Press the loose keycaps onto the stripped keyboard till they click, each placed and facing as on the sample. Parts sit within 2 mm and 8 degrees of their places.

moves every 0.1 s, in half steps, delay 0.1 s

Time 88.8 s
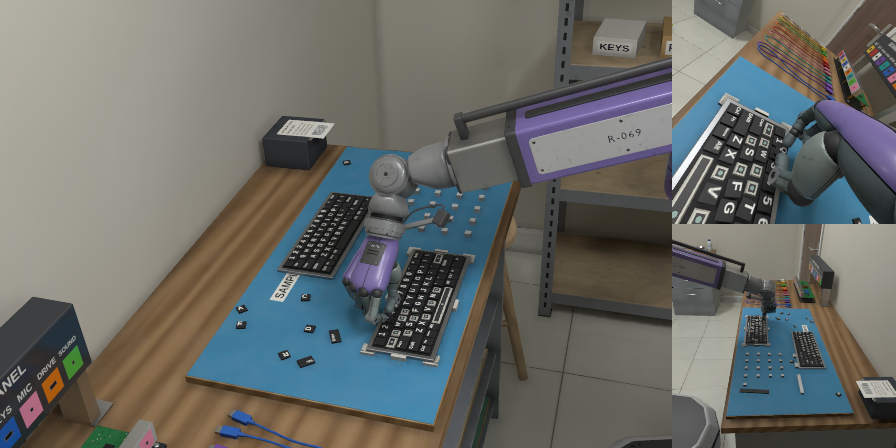C532 R501707502507600497453500412000t518535604i519559604m507533570r492529564l483531556e531649525

R510514490
R502510501
R499506502
hold
hold
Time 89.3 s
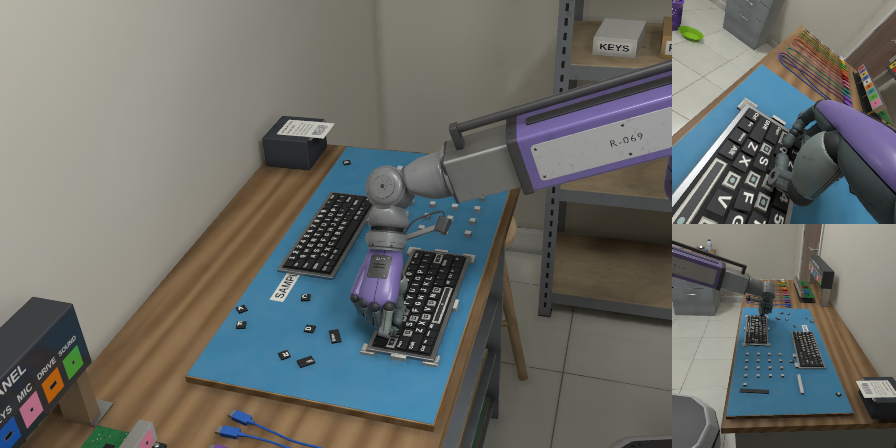C532 R504710499509600497463500407000t518535604i519559604m507533570r492529564l483531556e529652523

R502500501
hold
hold
hold
R502498501t499502498i500495497
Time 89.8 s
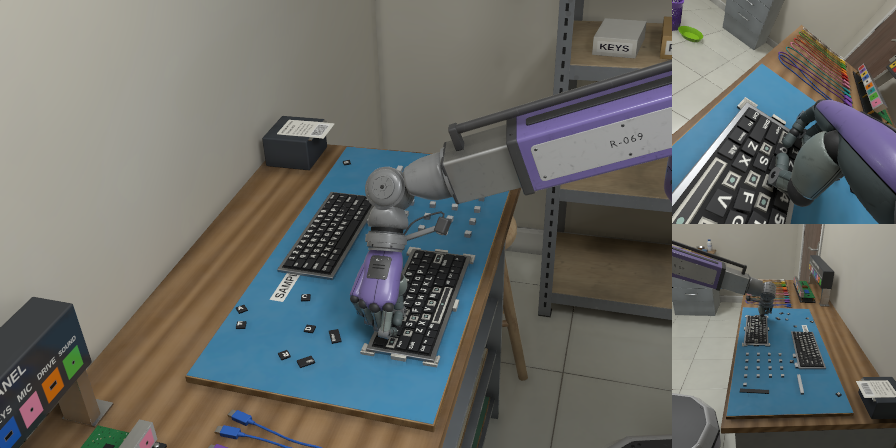C532 R504710499509600497463500407000t518535604i519560604m507533570r492529564l483531556e529652523

R502496501503500500500t500501499i500498499r500500499
Rt500499500i500501500r500500499
Rr499500500
R500496500t500498500i500501500r499500500
R498492499500502500500t500497500i500504501m500501506r500500503l500500502
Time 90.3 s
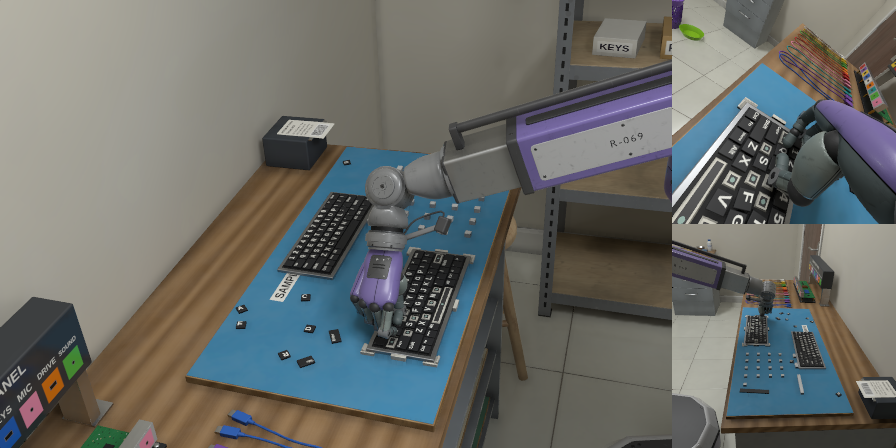C532 R504710499509600498463502407000t518535604i519560604m507533570r492529564l483531556e529651523

R485482496500510500500t500494500i499507501m500502509r500501507l499500509
R469476491500522503500t499491501i498509501m500502509r500501505l500499509
R442478483502540504500t499490502i498510500m499502508r499503506l499501509
R418486475502556507500t499493501m499502507r499502505
R402494470504566508500t500497500m500501503r499501503l500502504
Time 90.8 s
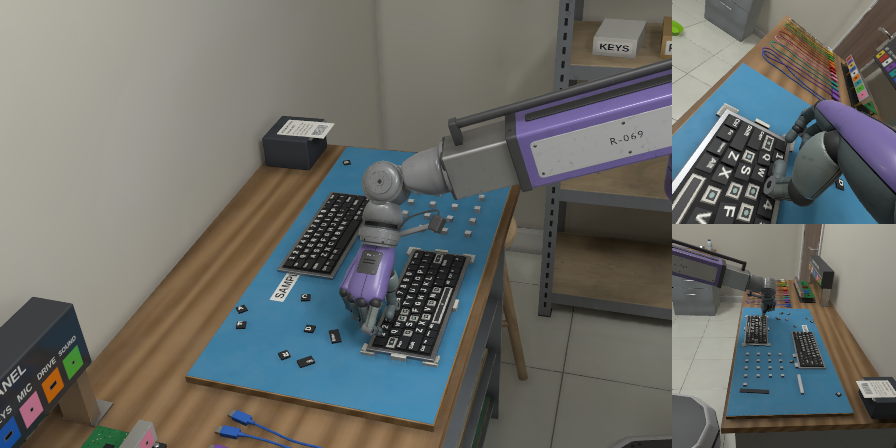C532 R498706497508600498450502413013t517525605i517570605m507535580r492530572l482531565e528648521

R398498469504570508500m500501503r500500502
R404502471504566508500t500500499r500500502l500501502
R417504474504558508500r500500502
R435508480505544506500m500500502
R454508485504532505500r500500501l501500501
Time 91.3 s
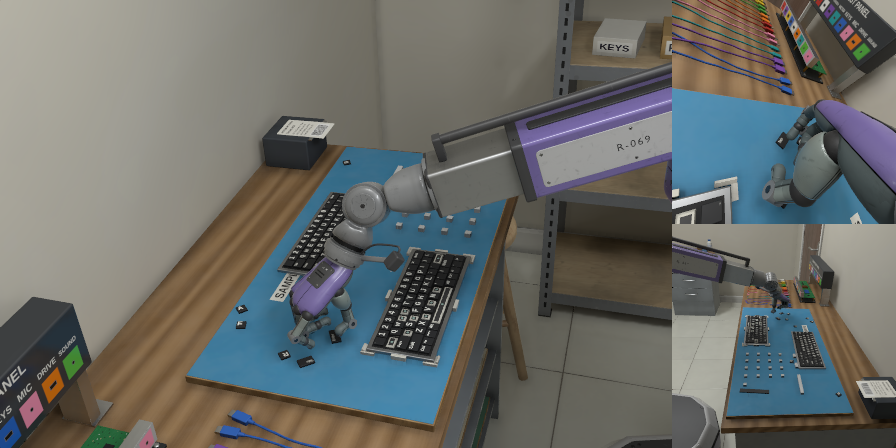C532 R474706490502600498413501451018t517522605i517574605m506536585r491531577l481532569e520648507

R475506493502518504500
hold
Rl500500501
hold
hold
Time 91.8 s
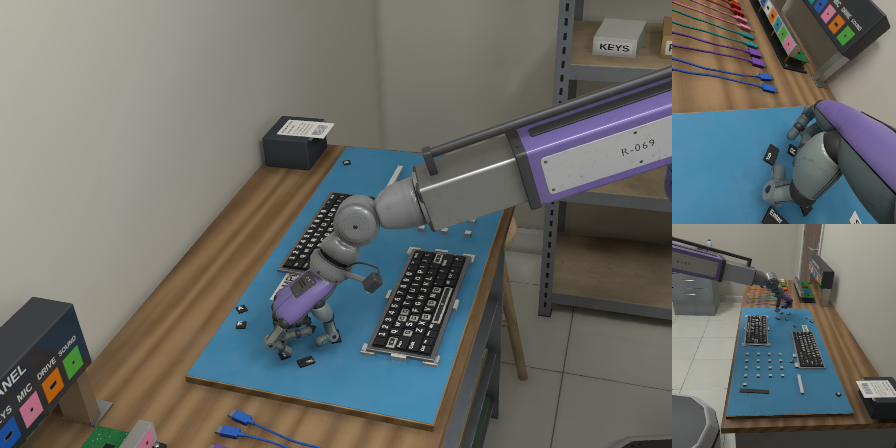C532 R468707488500600500407500464018t517522605i517574605m506536587r491531578l482532570e517650502

hold
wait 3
R501514498500496500500t500503499i500497500
R501528496500490500500t500505499i500495500
R501532496
R500522500500496500500t500504500i500495500
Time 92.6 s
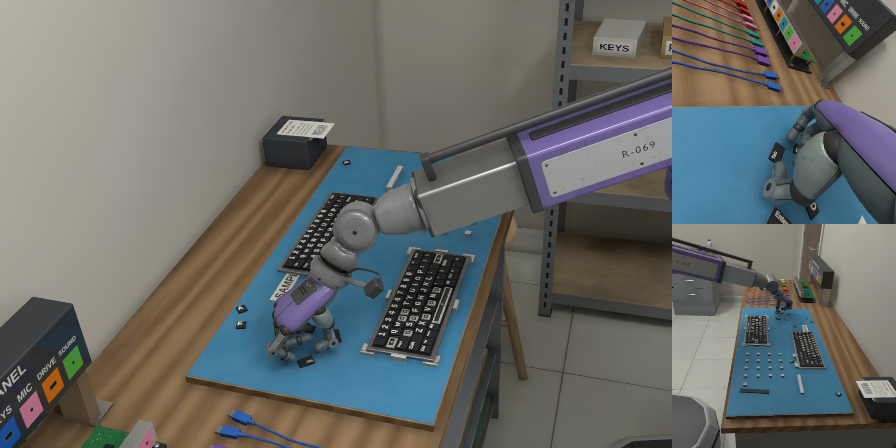C532 R468711488500600500408500461013t517525604i517571605m506536587r491531578l482532570e516652502

R502512501i500495500
Ri500495499
Rt501502500i501496500
Rt500503500i500496500
Rt500503500i500496500
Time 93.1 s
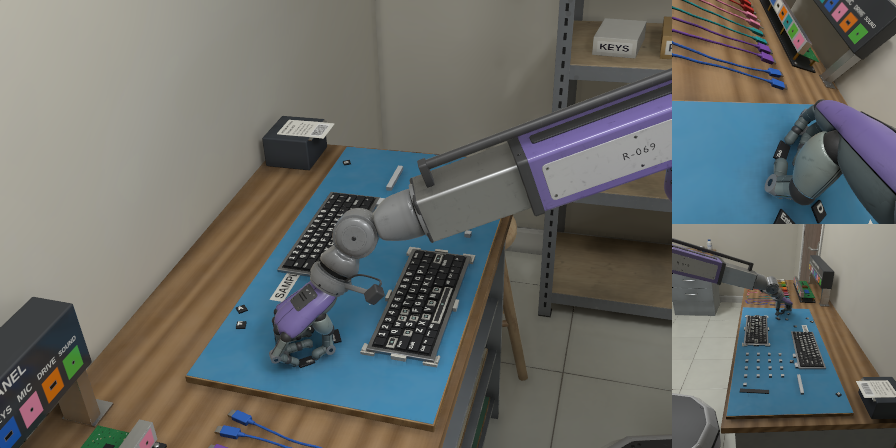C532 R468713488500600500408500460007t518529604i518565604m506536587r491531578l482532570e516655502

Rt500500499i500499500m500500499r500500499
Rt500502498i500498499m500499497r500499496l501500498
R503500502t501503498m500498496l501499496
R502492501t501504498i501497499m500498496r500499496l502499496
R502486501t500504499i501496499m500498496r500499496l501499496
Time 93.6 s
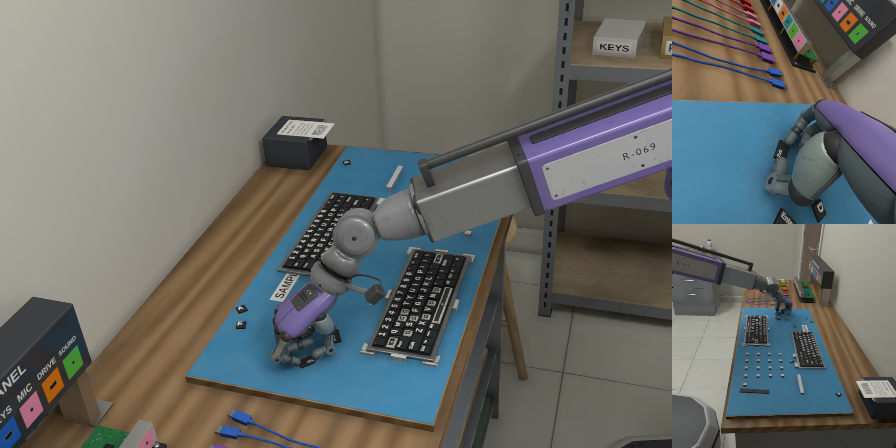C532 R468713488500600500408500460005t518530604i518564604m507535584r491531575l482532567e516655503

R502476501i501494498m500498496r500499496l501500496
R502472501t500504499m500499496r500499496l501500496
R502478501m500499496r500499496l501500496
Rm500499496r500499496l501500496
Rm500499496r500499496l501500496
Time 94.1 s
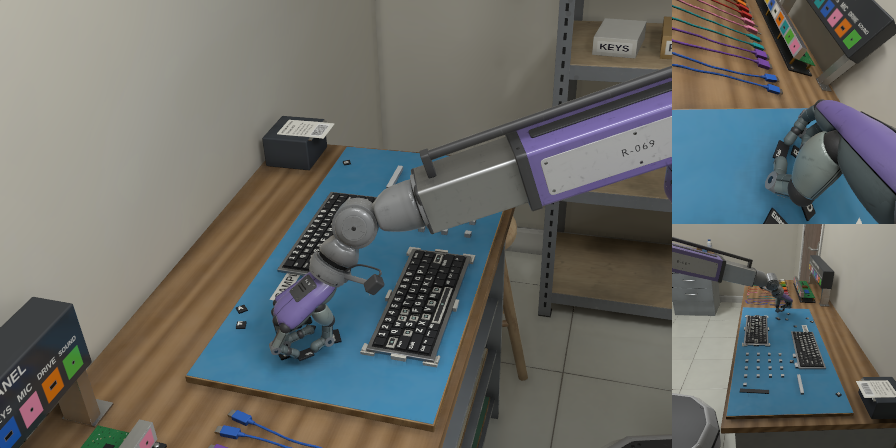C532 R468708488500600500408500460003t518530605i518564605m507533578r492529570l483531561e516651502

Rm500499496r500499496l500500497
Rm500500496r500500496
R506496502500508500500
R513490503500524500500
R525484504498546499500m500500497r500500497
R536482505497566500500
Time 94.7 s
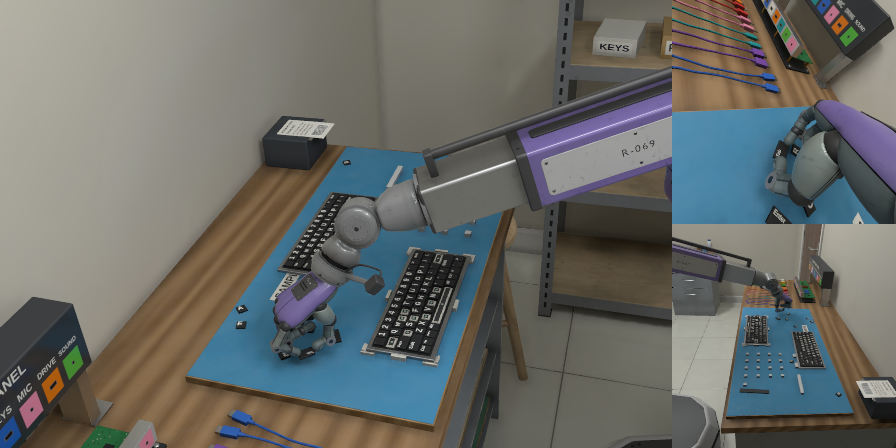C532 R469708488500600500406500466003t518530605i518564605m507532572r492528565l483531557e518650501

R544486509497580500500
R549492508497588500500
R549496508497594500500
R549498508499596502500
R548498510499594502500
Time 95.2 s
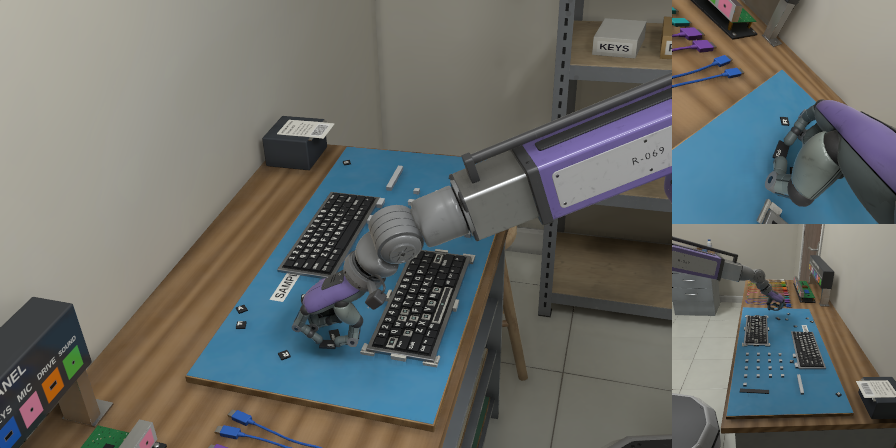C532 R479705489500600496405501530003t518530605i518564605m507532570r492528564l483531556e531648489

R550498511498594503500
R551498509499594502500
R551500506499596502500
R551502506499596502500
R549504508500596503500
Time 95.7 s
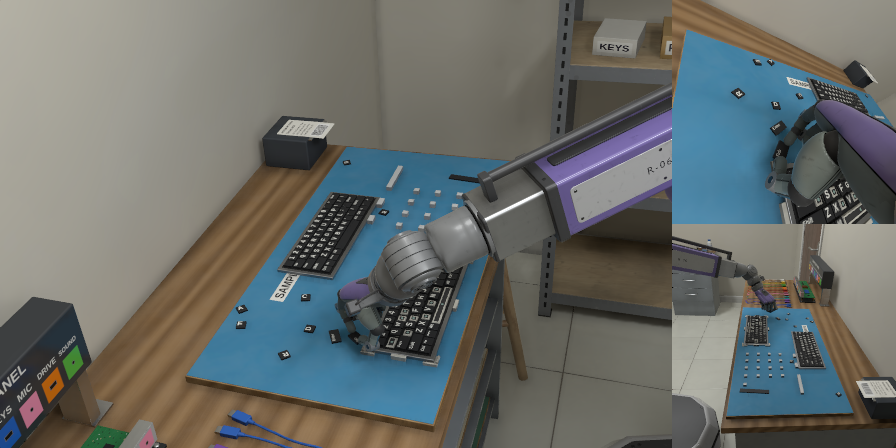C532 R491705491494600496454500589003t518530605i518564605m507532570r492528564l483531556e533648476

R547508508502588501500
R542510507500580500500
R536510505500566497500
R528506504500550497500
R519506502501532498500
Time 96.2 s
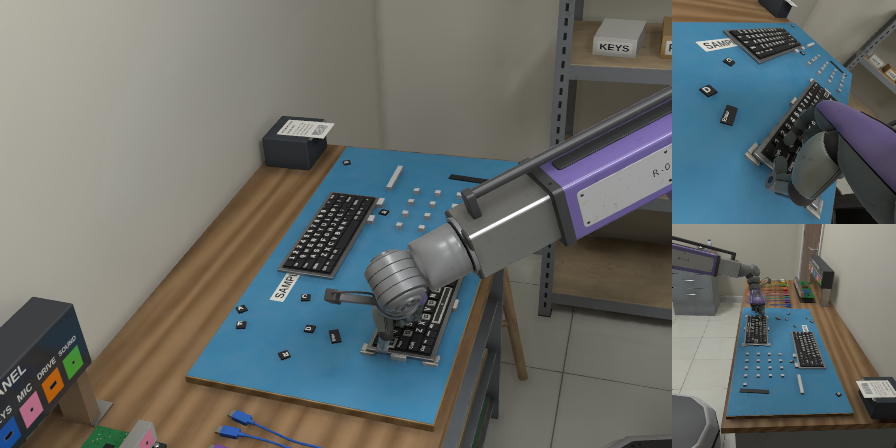C532 R501707493490599502522500598003t518530605i518564605m507532569r492528564l483531556e526650471

R509510502500516500500
R503512502
R500510503
hold
hold
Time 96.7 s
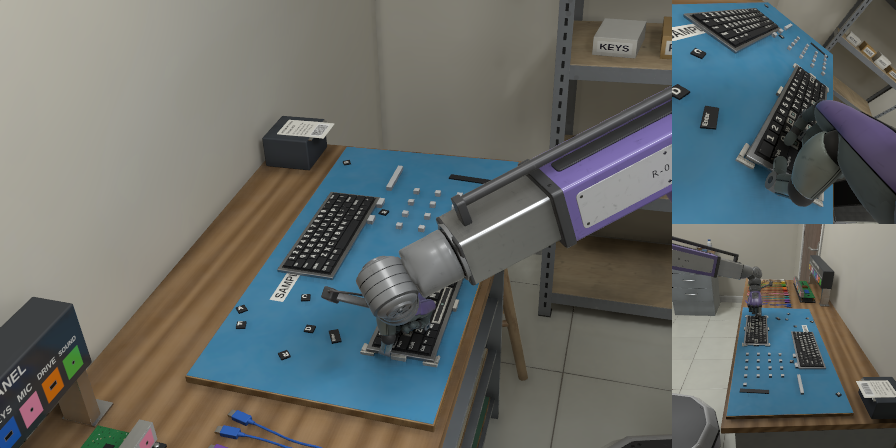C532 R503709493490599504536500593003t518530605i518564605m507532569r492528564l483531556e524652471

hold
Rt499505497
hold
Rt499504498i500496499
R502498501497500500500t500501499i500499499r500500499
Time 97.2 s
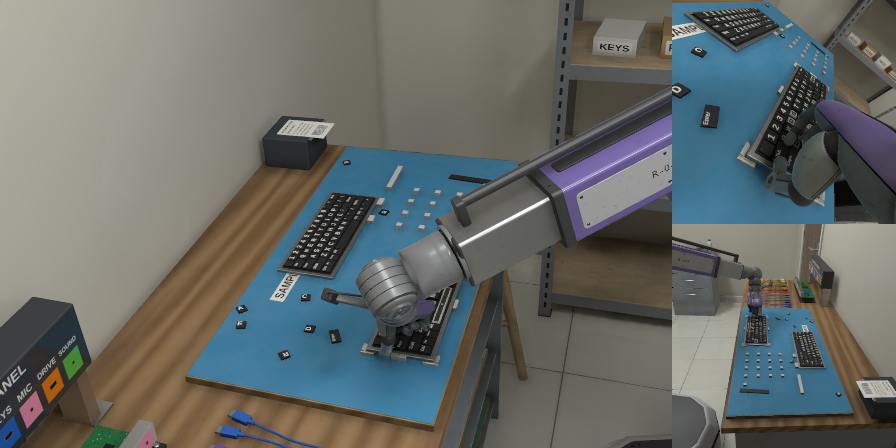C532 R503710493491599504536500593003t518530605i518564605m507532569r492528564l483531556e524652471

Rt501500500i500501500r500500501
R503498502497500500500t500499500r499500500
Rt500498500i500501500r500500499
R500494503t500498500i500502500m500500502r500500501l500500501
R496490502t499496500i499505501m500502509r500501505l500500506
